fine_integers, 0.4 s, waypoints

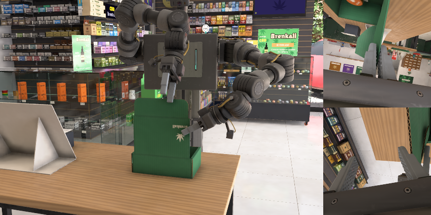R 635 5 316, 49 -10 -87, -85 17 -49, 70. L 596 67 179, -17 -85 -50, 98 -19 0, 5. Base. Camera 1814 164 494, -97 -15 -18, -15 99 -1
63506,507,31579,-17493,21326,-5644,6976,59647,6737,17881,17630,14491,-10123,549,0,0,0

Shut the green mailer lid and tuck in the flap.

55407,2127,30068,-17463,21272,-5732,6976,57108,7247,17494,17810,12574,-7948,98,-16,0,-1
